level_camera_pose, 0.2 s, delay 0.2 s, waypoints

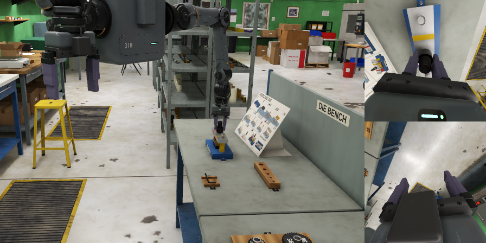R -233 169 773, 0 100 0, -61 0 -79, 94. L 218 592 1841, 0 100 0, -98 0 19, 35. Base. Camera 730, 1 29 96, 100 -3 0
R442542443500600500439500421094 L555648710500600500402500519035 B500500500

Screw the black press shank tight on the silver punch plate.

L554648710500600500402500520044
